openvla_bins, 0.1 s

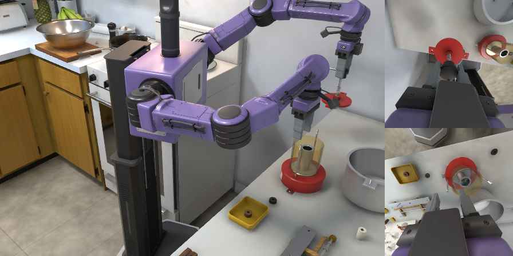R 347 10 1181, 0 86 51, 65 -39 65, 50. L 548 -204 1361, 0 86 51, -65 39 -66, 40. Base. Camera 1662, 0 -86 -51

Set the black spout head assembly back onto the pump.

116 138 120 128 128 128 135 118 131 113 128 128 128 83 128 128 128
